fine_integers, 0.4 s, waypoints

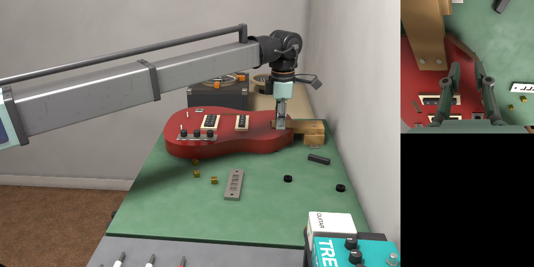R 647 -771 89, 0 0 -100, -100 -5 0, 25. Base. Camera -322 -708 526, 88 16 -44, 16 -99 -5
64687,-77118,8929,-22729,21660,-8,2488,0,0,0

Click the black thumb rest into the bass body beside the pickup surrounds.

57987,-87535,5941,-16116,26928,21,2489,1,2,0
